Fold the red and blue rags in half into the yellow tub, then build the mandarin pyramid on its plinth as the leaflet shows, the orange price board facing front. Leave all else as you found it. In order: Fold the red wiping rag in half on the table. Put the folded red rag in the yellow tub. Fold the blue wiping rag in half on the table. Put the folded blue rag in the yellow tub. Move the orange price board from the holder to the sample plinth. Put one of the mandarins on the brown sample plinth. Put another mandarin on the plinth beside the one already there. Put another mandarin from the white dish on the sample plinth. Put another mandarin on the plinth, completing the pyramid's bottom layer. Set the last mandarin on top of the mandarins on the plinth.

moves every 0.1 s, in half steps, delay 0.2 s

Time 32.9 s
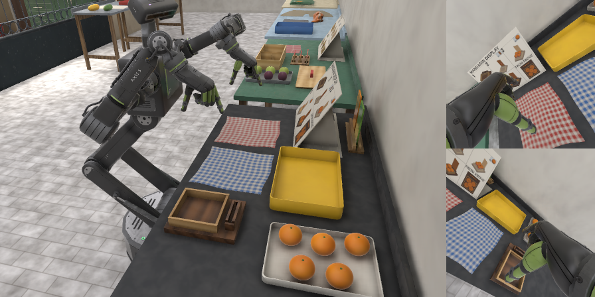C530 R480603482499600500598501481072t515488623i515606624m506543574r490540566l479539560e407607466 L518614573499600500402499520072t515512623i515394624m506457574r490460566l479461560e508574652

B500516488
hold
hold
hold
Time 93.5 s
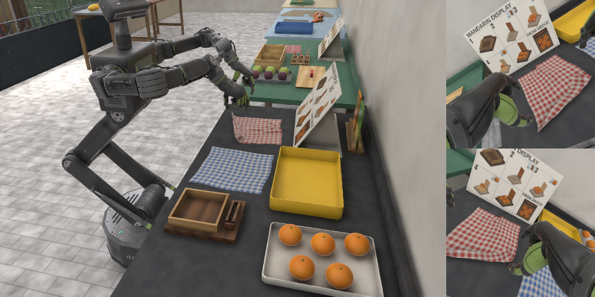C530 R509641570504598517597500477044t515506624i515587625m506544575r490540566l479539559e440589503 L518640619496598483403500524045t515494624i515412626m506457574r490459566l479461560e473599707

L497498500
hold
R499500498498500501500
R504512502498496504500
R508526507499488508500
R513546513501480514500
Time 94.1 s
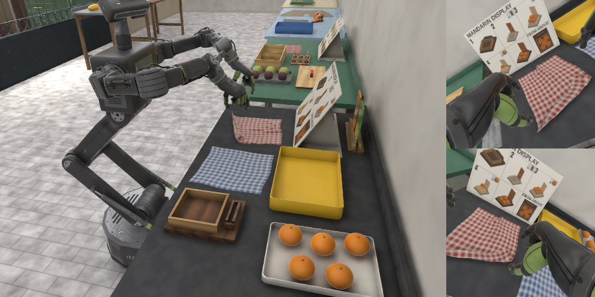C530 R509641570504598517597500477044t515506624i515587625m506544575r490540566l479539559e440588503 L518640619496598483403500524045t515494624i515412626m506457574r490459566l479461560e473599707

R518560516502474519500
R522566518502472522500
R522566518501472520500
R517560515501476517500
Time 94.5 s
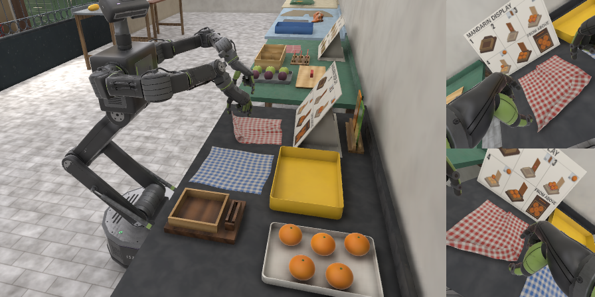C530 R512650573491598517599511490044t515506624i515587625m506544575r490540566l479539559e444593506 L518640619496598483403500524045t515494624i515412626m506457574r490459566l479461560e473599707

R510552512500482513500
R503544507501490507500
R497540500
R489530496500498500500
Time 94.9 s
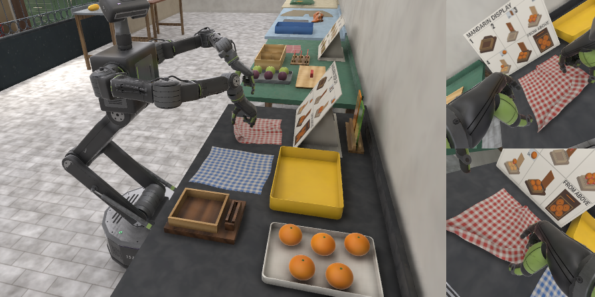C530 R515664577474596514596525508044t515506624i515587625m506544575r490540566l479539559e450602512 L518640620496598483403500524045t515494624i515412626m506457574r490459566l479461560e473599707

R479520496
R473510496
R469502494
R468498495
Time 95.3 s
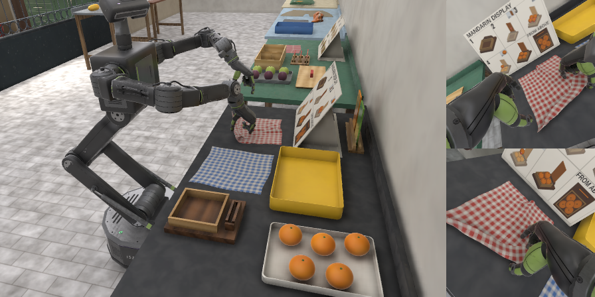C530 R513671577472595514596526511044t515506624i515587625m506544575r490540566l479539559e450605512 L518640619496598483403500524045t515494624i515412626m506457574r490459566l479461560e473599707

R467496494
R467498494
R467498494
R468498495
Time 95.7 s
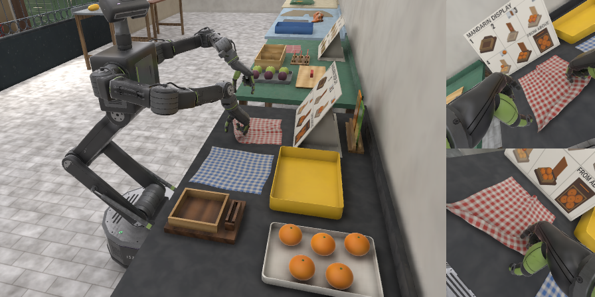C530 R507672576473595514596526511044t515506624i515587625m506544575r490540566l479539559e447605508 L518640620496598483403500524045t515494624i515412626m506457574r490459566l479461560e473599707

R468498495
R466500496
R467500494e486494483
R468498495e486492486
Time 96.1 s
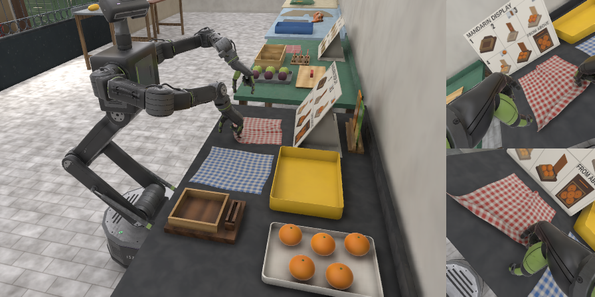C530 R500672574473595514596526511044t515506624i515587625m506544575r490540566l479539559e444604504 L518640619496598483403500524045t515494624i515412626m506457574r490459566l479461560e473599707

R468498495e487492487
R465500495e487498487
R467494494e486498486
R468494495
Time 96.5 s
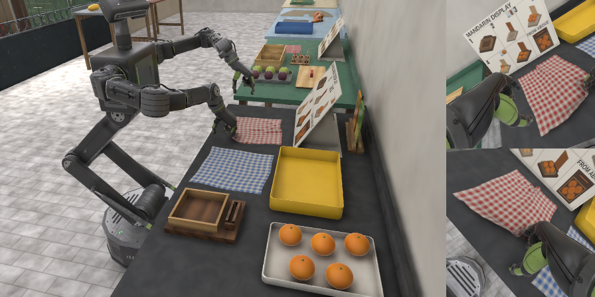C530 R493672573473595514596526511045t515506624i515588625m506544575r490540566l479539559e441603500 L518641620495598483403499524045t515494624i515412626m506457574r490459566l479461560e473600707

R469488497
R473472496500502500500
R481462495500504497500
R506454495499508493500
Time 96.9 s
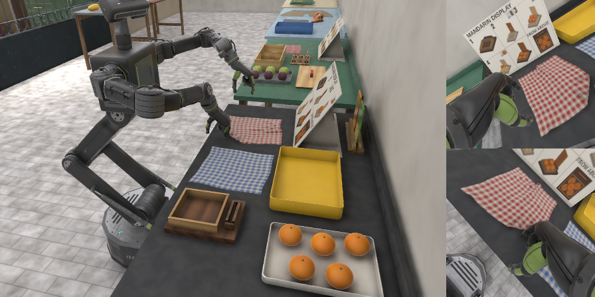C530 R486670572473595514596526511045t515506624i515587625m506544575r490540566l479539559e437602497 L518640619496598483403500524045t515494624i515412626m506457574r490459566l479461560e473599707

R535448495498516488500
R559440493499522483500
R572434493499526480500
R577432494498528478500
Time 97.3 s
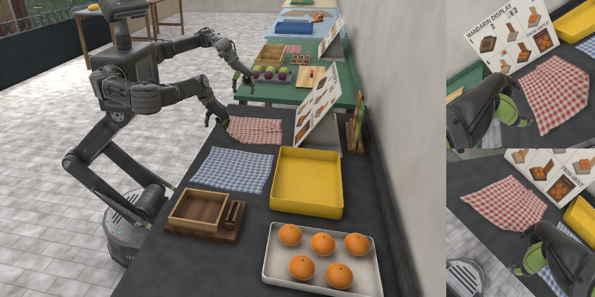C530 R488661571479597515598521503045t515506624i515587625m506544575r490540566l479539559e436598496 L518640619496598483403500524045t515494624i515412626m506457574r490459566l479461560e473599707

R572436493499526480500
R555450494499520483500
R535468495498514488500
R517482499499508493500
